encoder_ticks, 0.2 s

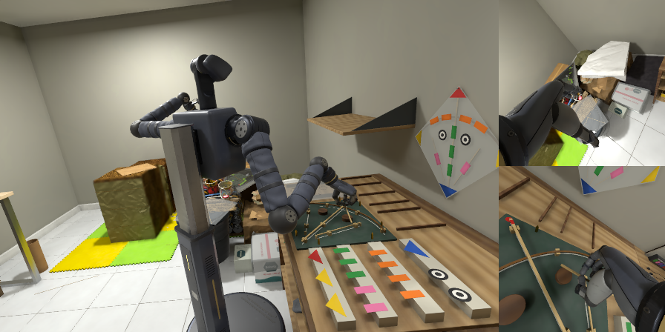R joints -18 31 13 129 2 -93 60, 370 -430 932, 2 1 -100, 56 -83 0, 0, tips 18 37 106, 19 52 108, 7 45 63, -10 42 56, -22 42 51. L joints 87 117 -57 124 94 -81 25, 319 499 1260, 0 0 -100, -97 -26 0, 96, tips 15 12 123, 21 -106 124, 4 -106 125, -13 -107 122, -28 -104 102. Torso joints 802. Base. Camera -547 -888 1427, 64 72 -27, 72 -68 -11
1846,2399,2192,3513,2076,993,2727,0,18,37,106,19,52,108,7,45,63,-10,42,56,-22,42,51,3043,3374,1404,3459,3114,1124,2332,96,15,12,123,21,-106,124,4,-106,125,-13,-107,122,-28,-104,102,802,0,0,2048

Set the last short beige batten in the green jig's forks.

1843,2343,2106,3574,1978,929,2774,0,19,44,103,20,47,105,7,45,63,-10,42,57,-21,42,52,3044,3375,1404,3459,3115,1125,2331,96,15,12,123,21,-106,124,4,-106,125,-13,-107,122,-28,-104,102,802,0,0,2048
